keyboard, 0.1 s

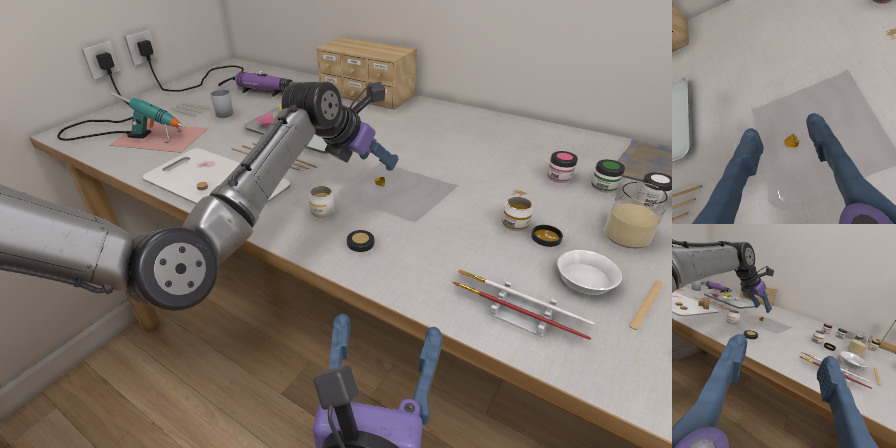R 31 378 306, 23 0 97, 97 0 -23, 78. L 54 420 768, 50 71 50, 70 0 -71, 50. Camera 490, -3 60 80, 100 5 0

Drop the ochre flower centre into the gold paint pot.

L> d1 f9 w1 x14
